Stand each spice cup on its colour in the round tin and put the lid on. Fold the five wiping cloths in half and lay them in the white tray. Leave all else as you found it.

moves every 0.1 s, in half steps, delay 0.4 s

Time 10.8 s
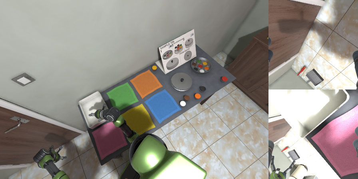C563 R404750317464593508592537488126t500425646i512574647m488574647e491751257 L302797254461588528571548449126t500575645i512426647m488426647e381725198

R533504499496492473500
R529502499496494477500
R525500498497494479500
R522498500497496483500
R518498499498496488500
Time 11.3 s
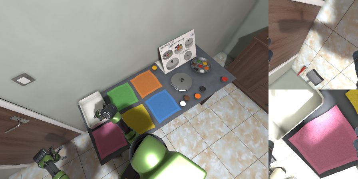C563 R412753317487599503599514495126t500425646i512574647m488574647e486749263 L302796254461588528571548449126t500575645i512426647m488426647e381725198

R514498498498498489500
hold
R504498499
hold
hold
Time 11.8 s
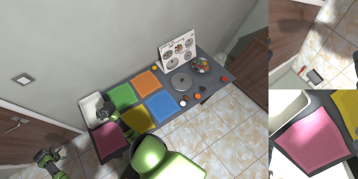C563 R416753317498600501600502498126t500425646i512574647m488574647e483749265 L302797254461588528571548449126t500575645i512426647m488426647e381725198

hold
hold
R502498498
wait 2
R502498498 L499496496502496500500t500497500i500503500m500503500
L497494491502490502500t500489500i500511500m500511500
L494490487504484503500t500488500i500512500m500512500
L491486482503478505500t500489500i500511500m500511500
L486482475505470505500t500489500i500511500m500511500
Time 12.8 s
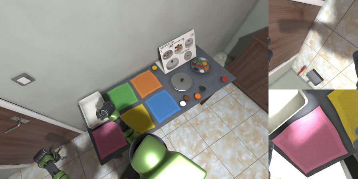C563 R417753317500600500600500498126t500425646i512574647m488574647e483749266 L302796254461588528572548449126t500574646i512427647m488427647e381725198

L484482471507464505500t500489500i500511500m500511500
L485480467507460505500t500489500i500511500m500511500
L485478465507458505500t500498500i500501500m500501500
L486478461507458505500t500488500i500509500m500509500
L490478460510456504500t500499500i500500499m500500499
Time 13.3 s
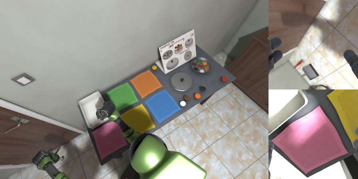C563 R417753317500600500600500498126t500425646i512574647m488574647e483749266 L300794251455586524577551462097t500558646i512444647m488444647e382727196

L492476460510456504500t500488500i500509500m500509500
L497478459510456504500t500500499i500501500m500501500
L498478459510458502500t500501499
L502478460510458502500
L504476460510458502500
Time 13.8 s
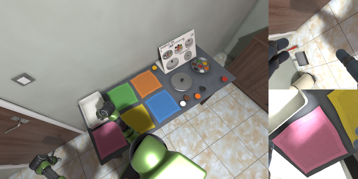C563 R417753317500600500600500498126t500425646i512574647m488574647e483749266 L296789242446583512583555494076t500546646i512453647m488453647e385732190

L507476459510458500500
L509478457510458500500
L513478458511456498500
L517478458511456498500
L519476458511458498500
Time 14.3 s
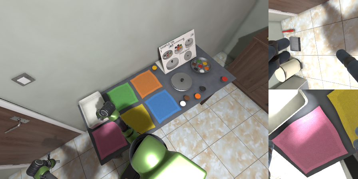C563 R417753317500600500600500498126t500425646i512574647m488574647e483749266 L296785234443582501580556521075t500547645i512455647m488455647e388735187

L521478459511458496500
L524478461513458496500
L526478462513458496500
L528476462513458494500
R502498498 L532476463513458494500
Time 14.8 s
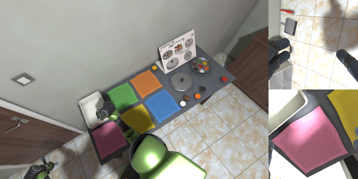C563 R417753317500600500600500498126t500425646i512574647m488574647e483749266 L299780225446583489570551550075t500547645i512454647m488454647e392738182

L534476465513460492500
L538476466513460492500
L540476468513460492500
L542476468515460492500
L545476471516460490500
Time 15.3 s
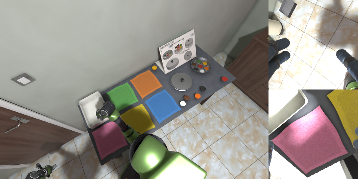C563 R417753317500600500600500498126t500425646i512574647m488574647e483749266 L305776217454587482552543574075t500547645i512454647m488454647e396742178

L547474473516460488500
L549474473516460488500
L551474476516460488500
L552474478516462486500
L554472480516462486500
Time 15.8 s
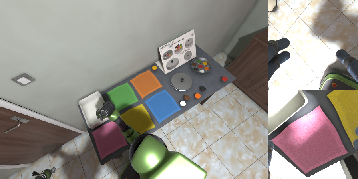C563 R417753317500600500600500498126t500425646i512574647m488574647e483749266 L314771210466592480529531591075t500547645i512454647m488454647e402745173

L556470481516462486500
L559468483518462487500
L561468486519464485500
L561468488519464485500
L558470489519466485500
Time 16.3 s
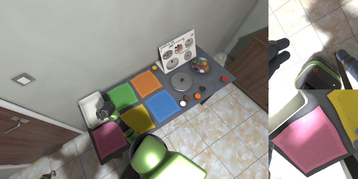C563 R417753317500600500600500498126t500425646i512574647m488574647e483749266 L327765205482597485500516599075t500547645i512454647m488454647e409747169

L552472492516470486500
L546476493514476488500
L533480495510482489500
L525486498507488493500
hold
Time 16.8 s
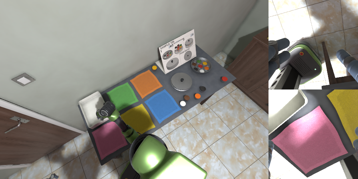C563 R417753317500600500600500498126t500425646i512574647m488574647e483749266 L338759203494600494478504597075t500547645i512454647m488454647e414749166

L506496499
hold
hold
hold
L502498498
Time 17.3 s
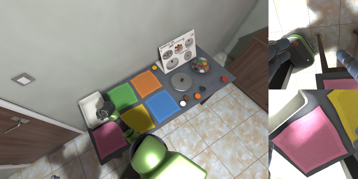C563 R417753317500600500600500498126t500425646i512574647m488574647e483748266 L344756202500600500467500594075t500547645i512454647m488454647e417750165

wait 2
L502498498 B499497498
B498490493
B496479485
L508496503 B493468477
B490459470
B488451464
B487444459
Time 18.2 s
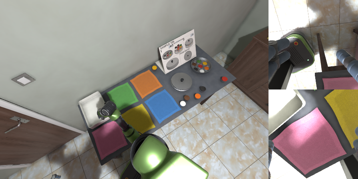C563 R422753320500600501600500496126t500425646i512574647m488574647e488749269 L347756207500600501469499595075t500547645i512454647m488454647e420750169

B486439455
B484437453
B484436453
B485437454
B485440456
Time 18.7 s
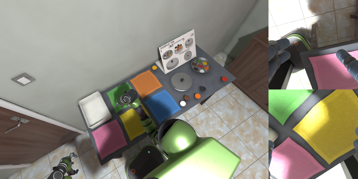C563 R464753346500600500598500482126t500425646i512574647m488574647e520749285 L373755245500600500483500599075t500547645i512454647m488454647e440750196

B486445459
B489452464
B491461470
B493470477
B496480485
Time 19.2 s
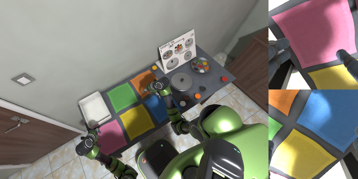C563 R513753367500600500594500467126t500425646i512574647m488574647e555749296 L408755281500600500499500600075t500547645i512454647m488454647e462750220

B498490494
hold
hold
hold
hold
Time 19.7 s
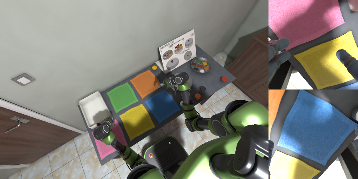C563 R542753375500600500591500459126t500425646i512574647m488574647e581748302 L430755299500600500508500600075t500547645i512454647m488454647e481750235

hold
B500499500
B501495500
B502488500
B503481500
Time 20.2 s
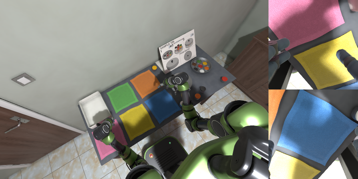C563 R541753374500600500591500459126t500425646i512574647m488574647e581748302 L429755298500600500507500600075t500547645i512454647m488454647e481750235

B504474499
B505467499
B505460499
B506454499
B507449499
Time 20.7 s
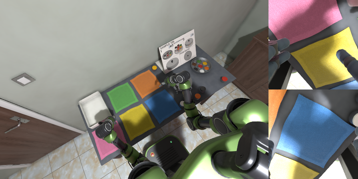C563 R545753378500600500591500459126t500425646i512574647m488574647e585748305 L433756302500600500507500600075t500547645i512454647m488454647e485750238

B508445498
B508441498
B509437498
B510434499
B510432499
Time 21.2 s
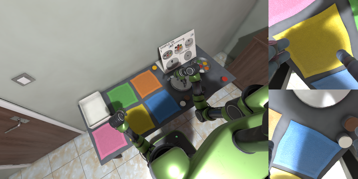C563 R566753394500600500591500458126t500425646i512574647m488574647e603748319 L453755318500600500508500600075t500547645i512454647m488454647e503750253

B510430498
B510429498
B510429498
B510429498
B510431498
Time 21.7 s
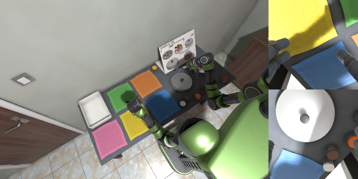C563 R595753416500600500591500458126t500425646i512574647m488574647e631748341 L482755341500600500509500600075t500547645i512454647m488454647e530750275

B509433499
B509436499
B509439498
B508444498
B507448499
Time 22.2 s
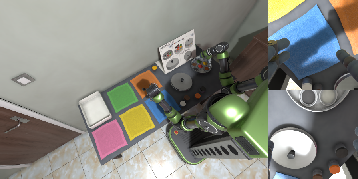C563 R627753441500600500590500457126t500425646i512574647m488574647e662749365 L513755366500600500509500600075t500547645i512454647m488454647e561750300

B506453499
B506459499
B505466499
B504472499
B503479499
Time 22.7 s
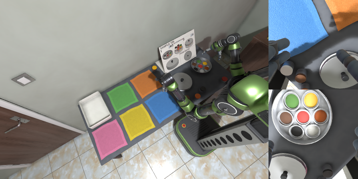C563 R652753460500600500590500457126t500425646i512574647m488574647e688749384 L538755386500600500510500600075t500547645i512454647m488454647e587750320

B502486500
B501493500
hold
hold
hold
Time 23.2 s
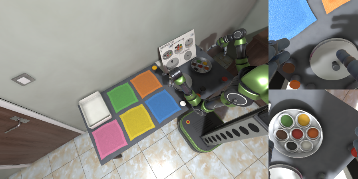C563 R666753470500600500590500456126t500425646i512574647m488574647e703749395 L551755397500600500510500599075t500547645i512454647m488454647e601750331

hold
hold
R505502493500498500500t500505500i500495500m500495500 L497500508t500499501
R507506483500496500500t500512500i500488500m500488500 L487504518t500494500i500504500m500504500
R511510471500494500500t500512500i500489500m500489500 L476508533500498500500t500497500i500503500m500503500
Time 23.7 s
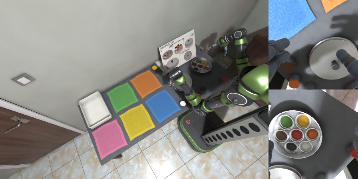C563 R666753470500600500590500456126t500425646i512574647m488574647e704749396 L552755397500600500510500599075t500547645i512454647m488454647e602750332

R514514464500492500500t500511499i500490499m500489499 L466512545500496500500t500494500i500505500m500505500
R518520452500488500500t500511500i500489500m500489500 L456516560t500501500i500501500m500501500
R523524443500486500500t500511500i500489500m500489500 L448520571500496500500
R527528433500484500500t500512500i500488500m500488500 L443522580502496500500i500499500m500499500
R528532428500482500500t500507500i500496500m500496500 L440522585502494502500
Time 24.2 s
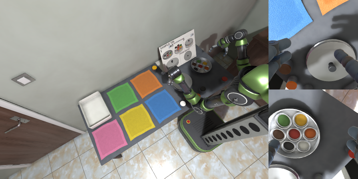C563 R667754467500600500591500459108t500437646i512562647m488562647e705749394 L549756401500600500510500600069t500543645i512457647m488457647e601749334

R531534424500482500500t500507500i500494500m500494500 L439522587502494502500
R531534422500482500500t500502500i500497500m500497500 L439524587502494502500
R531534422498482500500t500503500i500495500m500495500 L446524582
R531532422498482500500t500508500i500494500m500494500 L453526578502496502500
R531532422498482500500t500519498i500487499m500487499 L460524573
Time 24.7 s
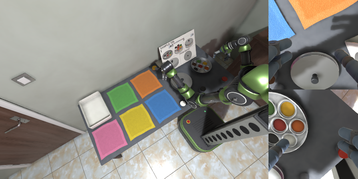C563 R673761453500600501596500471078t500453646i512548647m488548647e711751377 L536762419500600499506501600069t500544645i512458647m488458647e589744347

R531534424500480500500t500504500i500497500m500497500 L465524569
R531534424500480500500t500494500i500503500m500503500 L469524568
R526528437500484500500 L474526563
R517516460 L483518544
hold
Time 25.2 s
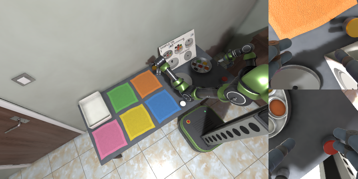C563 R679768436500600500599500484053t500466645i512537646m488537646e716749357 L526767437500600499503501600069t500544645i512458647m488458647e581737358

hold
hold
L502498498
hold
L502502502
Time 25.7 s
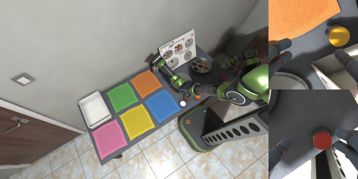C563 R682772428500600500600500491069t500456645i512543647m488542647e717747347 L522771445500600500503500600069t500544645i512458647m488458647e577732364

L500508512
L498516524
L498524536
L497532546
L497538554
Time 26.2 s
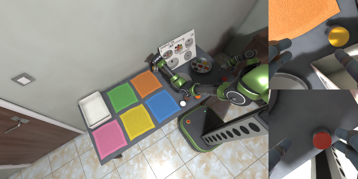C563 R682772428500600500600500491069t500456645i512543647m488542647e717747347 L522772446500600500503500600069t500544645i512458647m488458647e577732364

L495538554500498500500
L496538550
L498536540
L500536526502500500500
L500534512
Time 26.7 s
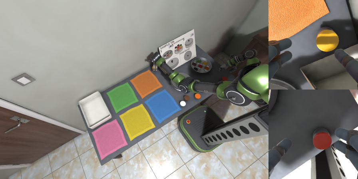C563 R682772428500600500600500491069t500456645i512543647m488542647e717747347 L521778455500600500503500600069t500544645i512458647m488458647e575728369

L501534504
L502532500
L502530498
L500522498
hold
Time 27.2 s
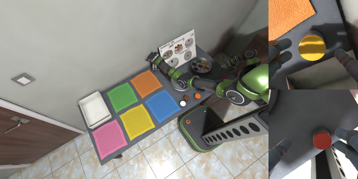C563 R682772428500600500600500491069t500456645i512543647m488542647e717747347 L520787462500600500502500600069t500544645i512458647m488458647e572720376

hold
hold
L502498498
hold
hold
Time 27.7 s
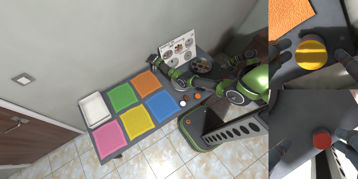C563 R682772428500600500600500491069t500456645i512543647m488542647e717747347 L520792462500600500502500600069t500544645i512458647m488458647e572719377

hold
Lt500495500i500505500m500505500
hold
Lt500495500i500505500m500505500
Lt500495500i500505500m500505500
Lt500495500i500505500m500505500
Lt500495500i500505500m500505500
Lt500495500i500505500m500505500
Lt500495500i500505500m500505500
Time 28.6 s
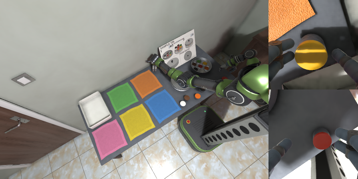C563 R682772428500600500600500491069t500456645i512543647m488542647e717747347 L520792462500600500502500600058t500538645i512463647m488463647e572719377

Lt500495500i500505500m500505500
Lt500498500i500506500m500501500
Lt500501500i500506500
Lt500496499i500503499m500504499
Lt500491498i500505498m500507498
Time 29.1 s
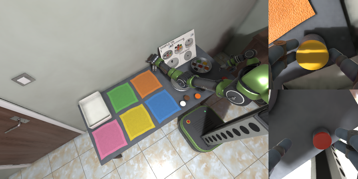C563 R682772428500600500600500491069t500456645i512543647m488542647e717747347 L520792462500600500502500600045t500531646i512470647m488469647e572719377

Lt500487497i500507498m500509498
hold
Li500508498m500509498
hold
hold
L502486498
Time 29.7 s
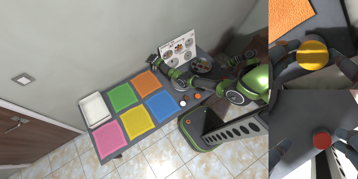C563 R682772428500600500600500491069t500456645i512543647m488542647e717747347 L520792462500600500502500600042t500530645i512472647m488470647e572719377

L502472498
L503454496
L505442493
L514442476500504500500
L525450455500510500500
L539462431500514500500
L550470415500518500500
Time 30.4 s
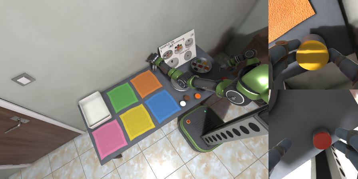C563 R682772428500600500600500491069t500456645i512543647m488542647e717747347 L520787462500600500502500600042t500530645i512472646m488470647e573721376

L558474404498520498500
L562476403498520498500
L571478410498522500500
L579480422498524500500
L582484444498530500500
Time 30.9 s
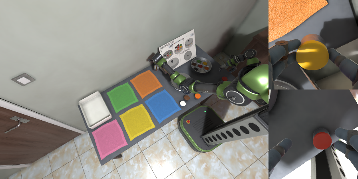C563 R682772428500600500600500491069t500456645i512543647m488542647e717747347 L526778452500600501509499600042t500530645i512472646m488470647e578731367

L580488466498536498500
L583492489498540498500
L585494502500542498500
L589496510500542500500
L591496517500540500500
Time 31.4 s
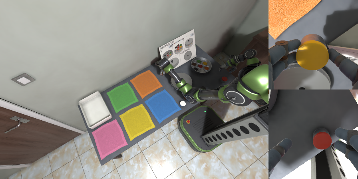C563 R682772428500600500600500491069t500456645i512543647m488542647e717747347 L541774434499600501526500596042t500530645i512472646m488470647e589742353

L592496519500540500500
L592496519500540498500
L592496519500540498500
L592496519500540498500
L592496519500540500500
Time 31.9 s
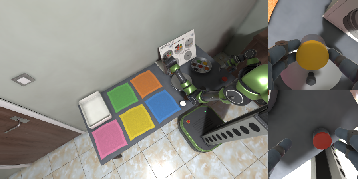C563 R682772428500600500600500491069t500456645i512543647m488542647e717747347 L559773434499600500554500584042t500530645i512472646m488470647e595744351

L592496519500540500500
L590498521500540500500
L590498523500540498500
L589498525500542498500
L589498528500542498500
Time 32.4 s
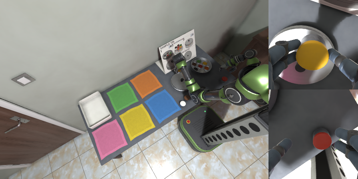C563 R682772428500600500600500491069t500456645i512543647m488542647e717747347 L579772439500600500577500564042t500530645i512472646m488470647e600744353

L590500531500540500500
L590502533500540500500
L589502537500540500500
L589502539500540498500
L588502543500540498500
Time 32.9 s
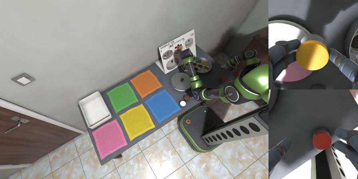C563 R682772428500600500600500491069t500456645i512543647m488542647e717747347 L601772445500600500594500535042t500530645i512472646m488470647e606742360

L588502543500540498500
L588502545500540500500
L588502545502540500500
L586504544502540500500
L586504542500540498500
